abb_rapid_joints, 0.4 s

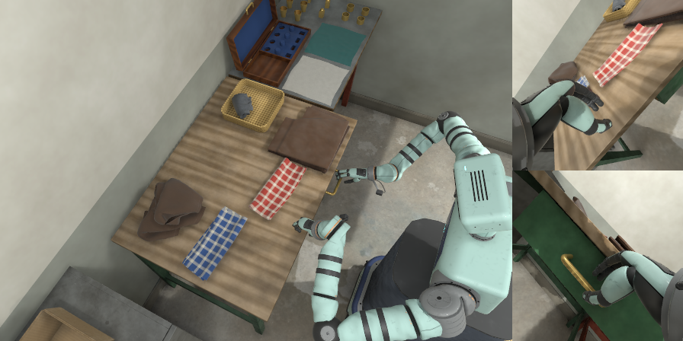R joints 35 70 -70 116 -30 -51 127, 484 -241 727, 53 15 -84, 81 22 55, 31, tips 12 17 104, 18 61 105, 3 62 105. L joints 71 53 -52 120 80 -106 101, 518 112 908, 0 0 -100, -99 13 0, 27, tips 13 -20 104, 18 -59 105, 4 -59 105. Torso joints 185. Base. Camera 410 578 2148, 26 -43 -86, -89 -45 -5
T_ROB_R: MoveAbsJ [35.0,70.2,-70.5,115.6,-30.5,-51.4,127.3], vmax, fine, tool0;
T_ROB_R: g_MoveTo 31.5;
T_ROB_R: Set_thumb [12.4,17.5,104.3];
T_ROB_R: Set_index [17.7,61.4,104.9];
T_ROB_R: Set_middle [3.2,61.6,105.1];
T_ROB_L: MoveAbsJ [70.9,52.7,-51.9,119.6,79.9,-106.1,100.8], vmax, fine, tool0;
T_ROB_L: g_MoveTo 26.7;
T_ROB_L: Set_thumb [12.8,-19.9,104.2];
T_ROB_L: Set_index [17.9,-59.0,105.0];
T_ROB_L: Set_middle [3.7,-59.4,105.1];
Set_torso [184.8];
Set_base [0.0,0.0,0.0];

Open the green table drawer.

T_ROB_R: MoveAbsJ [34.9,66.7,-70.2,110.5,-33.7,-49.7,128.5], vmax, fine, tool0;
T_ROB_R: g_MoveTo 32.1;
T_ROB_R: Set_thumb [12.4,16.8,103.8];
T_ROB_R: Set_index [17.6,61.5,104.9];
T_ROB_R: Set_middle [3.2,61.4,105.1];
T_ROB_L: MoveAbsJ [70.9,52.7,-51.9,119.6,79.8,-106.0,100.8], vmax, fine, tool0;
T_ROB_L: g_MoveTo 26.8;
T_ROB_L: Set_thumb [12.8,-20.0,104.2];
T_ROB_L: Set_index [18.0,-58.9,105.0];
T_ROB_L: Set_middle [3.7,-59.3,105.0];
